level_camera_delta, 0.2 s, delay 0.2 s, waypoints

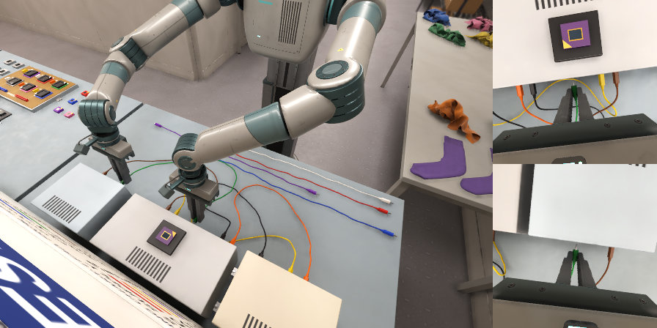R -419 645 442, -7 99 -15, -89 0 46, 12. L -146 646 303, -7 98 -16, -89 0 45, 12. Base. Camera 729, 1 78 62, 100 -1 0

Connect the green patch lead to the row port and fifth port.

R493500484500500500488 L493499486500499500488 B500500500
